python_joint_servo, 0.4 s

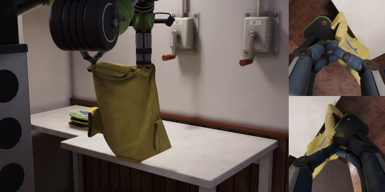R joints -21 -25 140 14 -77 160, 321 -102 308, 0 0 -100, -74 -67 0, 0, tips 0 -4 140, 12 5 144, -12 3 143. L joints -24 -24 140 11 -77 164, 321 89 309, 0 0 -100, 74 -67 0, 0, tips 0 2 140, 12 -6 144, -12 -1 142. Torso joints 816. Base. Camera -561 -830 431, 76 62 -18, 63 -77 -1
right.servo_j([-0.361, -0.439, 2.443, 0.246, -1.347, 2.794])
right.gripper.move(0.000)
right.move_thumb(0.000, -0.004, 0.140)
right.move_index(0.012, 0.005, 0.144)
right.move_middle(-0.012, 0.003, 0.143)
left.servo_j([-0.424, -0.426, 2.435, 0.201, -1.336, 2.854])
left.gripper.move(0.000)
left.move_thumb(0.000, 0.002, 0.140)
left.move_index(0.012, -0.006, 0.144)
left.move_middle(-0.012, -0.001, 0.142)
torso.move(0.816)
base.move(0.000, 0.000, 0.000)

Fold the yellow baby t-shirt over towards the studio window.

right.servo_j([-0.349, -0.425, 2.390, 0.251, -1.311, 2.781])
right.gripper.move(0.001)
right.move_thumb(0.000, 0.019, 0.125)
right.move_index(0.012, -0.015, 0.132)
right.move_middle(-0.012, -0.015, 0.133)
left.servo_j([-0.406, -0.413, 2.383, 0.212, -1.300, 2.834])
left.move_thumb(0.000, -0.019, 0.125)
left.move_index(0.012, 0.016, 0.132)
left.move_middle(-0.012, 0.014, 0.132)
